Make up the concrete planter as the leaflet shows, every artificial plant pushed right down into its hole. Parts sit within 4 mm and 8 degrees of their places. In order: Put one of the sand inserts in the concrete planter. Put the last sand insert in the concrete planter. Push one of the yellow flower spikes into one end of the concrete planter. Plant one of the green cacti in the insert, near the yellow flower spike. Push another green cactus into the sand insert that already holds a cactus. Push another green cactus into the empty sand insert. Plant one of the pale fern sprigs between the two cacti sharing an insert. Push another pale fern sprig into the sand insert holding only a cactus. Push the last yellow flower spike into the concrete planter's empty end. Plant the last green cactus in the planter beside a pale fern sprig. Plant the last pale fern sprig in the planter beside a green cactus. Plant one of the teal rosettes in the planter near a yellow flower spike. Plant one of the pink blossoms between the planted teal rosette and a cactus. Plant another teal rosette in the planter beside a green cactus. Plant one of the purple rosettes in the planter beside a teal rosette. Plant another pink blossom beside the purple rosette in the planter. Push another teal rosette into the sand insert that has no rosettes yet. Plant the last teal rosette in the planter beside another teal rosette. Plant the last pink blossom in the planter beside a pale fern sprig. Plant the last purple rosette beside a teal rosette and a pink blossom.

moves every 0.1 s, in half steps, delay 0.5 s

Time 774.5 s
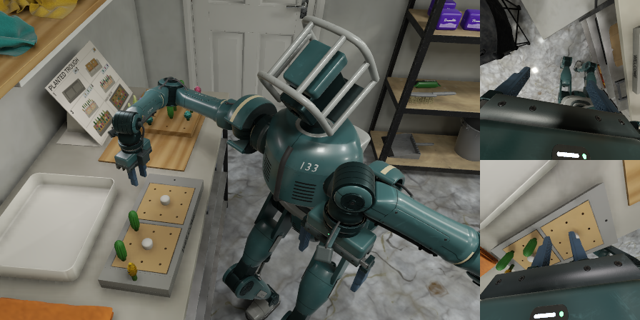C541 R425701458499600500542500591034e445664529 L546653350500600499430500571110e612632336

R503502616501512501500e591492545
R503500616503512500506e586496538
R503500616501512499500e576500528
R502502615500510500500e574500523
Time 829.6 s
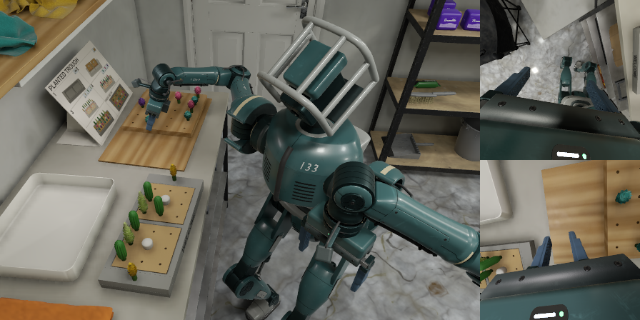C541 R421699526466594502508501600035e502670561 L546653350500600499430500571110e612632336

R490500615500538500500e492490500
R490502615501538501500e486492500
R490500615503536500500e480488500
R490500615501534501500e473488499
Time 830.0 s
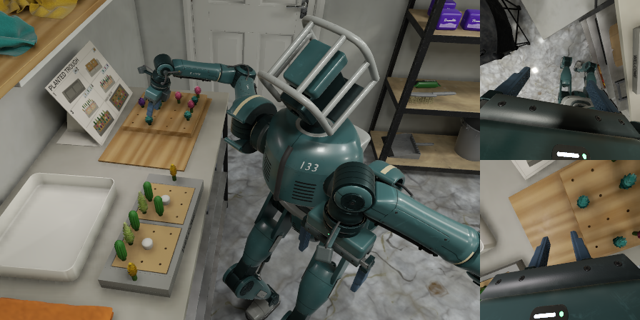C541 R419699549468594511536501593045e506669562 L546653350500600499430500571110e612632336

R489500613501532501500e463492497
R489502616501530501500
R489504613503526500500
R489504602503522500500
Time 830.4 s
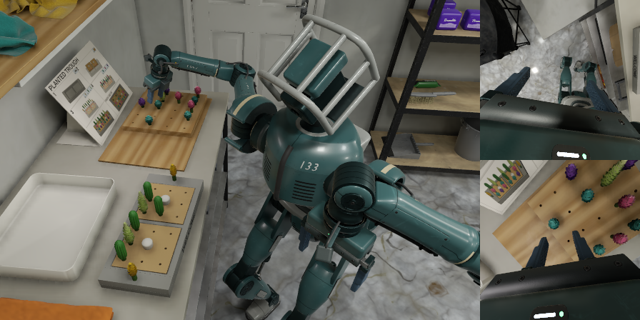C541 R417700573473594519560501580048e505668562 L546653350500600499430500571110e612632336

R490508586501518501500
R492510562501512501500
R493510535
R494506514503502500500
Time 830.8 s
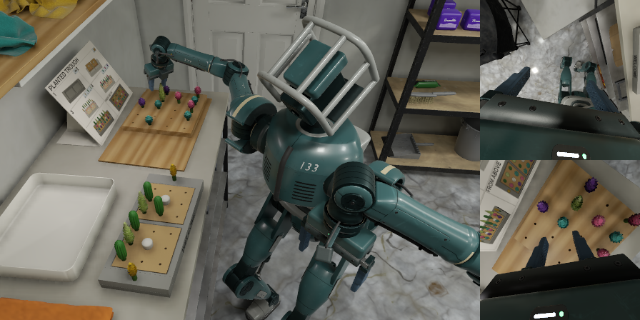C541 R416700597478594525577501564048e497666561 L546653350500600499430500571110e612632336

hold
R499500499500500500500
hold
hold
